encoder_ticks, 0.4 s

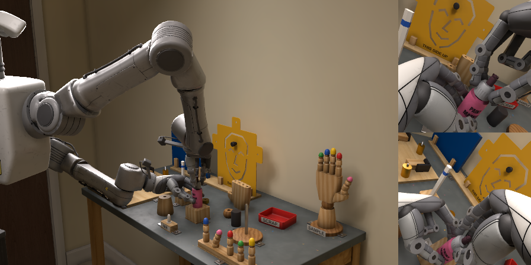R joints -16 124 -34 125 -33 -9 140, 423 -459 949, 0 0 -100, 99 15 0, 17, tips 16 33 134, 27 65 136, 6 66 135, -11 44 65. L joints 54 -13 -91 71 -21 -44 160, 423 -454 893, -7 -90 -42, -100 8 0, 24, tips 15 -29 134, 25 -70 135, 6 -70 135, -11 -47 60. Torso joints 734. Base. Camera -908 -1233 1521, 84 48 -25, 49 -87 -2
1863,3460,1661,3470,1668,1946,3640,17,16,33,134,27,65,136,6,66,135,-11,44,65,2660,1902,1013,2861,1806,1544,3865,24,15,-29,134,25,-70,135,6,-70,135,-11,-47,60,734,0,0,2048

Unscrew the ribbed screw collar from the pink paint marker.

2235,3369,1362,3420,1614,2125,3488,2,18,56,126,23,53,131,6,56,131,-11,45,61,2659,1902,1014,2860,1804,1546,3867,10,15,-74,113,22,-45,125,5,-48,126,-11,-47,60,734,0,0,2048
